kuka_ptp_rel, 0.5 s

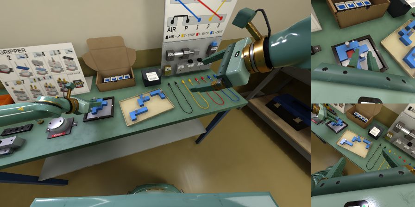R joints 76 58 -40 137 -129 94 -21, 436 -153 304, 54 51 -67, 82 -48 29, 110. L joints 101 73 -122 114 44 -26 -121, 532 317 62, 68 -30 -67, -40 -91 0, 25. Torso joints 317. Base. Camera 152 -1 499, 64 -1 -76, -2 -100 0

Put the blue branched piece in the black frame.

R: PTP_REL {A1 0.06, A2 -0.09, A3 -0.08, A4 -0.07, A5 -0.06, A6 0.04, A7 -0.01}
L: PTP_REL {A1 -0.06, A2 -13.46, A3 6.02, A4 2.40, A5 2.60, A6 -12.55, A7 11.82}
L: GRIP(36.7)
